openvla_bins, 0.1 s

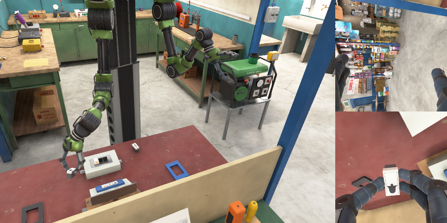R -435 262 1079, -9 99 7, 99 9 -6, 18, tips 0 -17 145, 12 18 146, -12 18 147. L 333 -241 1283, 64 62 -45, -21 70 68, 126, tips 0 75 145, 12 -74 147, -12 -74 147. Base. Camera 921, 4 -84 -54

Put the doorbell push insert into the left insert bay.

138 124 135 137 122 126 7 128 128 128 128 128 128 128 128 128 128 128 128 128 128 128 255 128 128 128 128 128 128 128 128 128 128 128 128
